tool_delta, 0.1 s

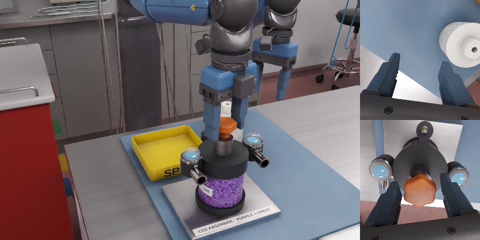R 85 358 617, -1 100 0, 77 0 63, 58. L 216 391 848, -6 99 -10, -78 2 63, 58. Base. Camera 555, 0 49 87, 100 0 0

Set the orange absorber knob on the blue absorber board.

R500500500500499557500 L500500500 B500500500
